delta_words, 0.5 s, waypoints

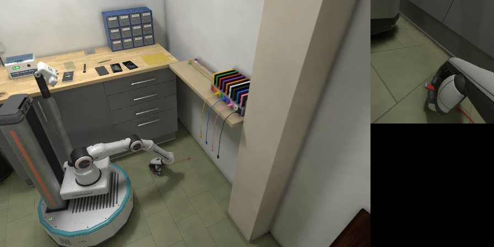R -296 1728 1487, -14 99 -8, -75 -6 65, 5, tips 25 47 155, 25 86 157, 9 61 105, -14 57 94, -30 56 84. Base. Camera 1728, -1 61 79, 100 1 0

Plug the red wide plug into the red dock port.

R right 0 close 5t500504498i501494498m500500499r500500499l501500499
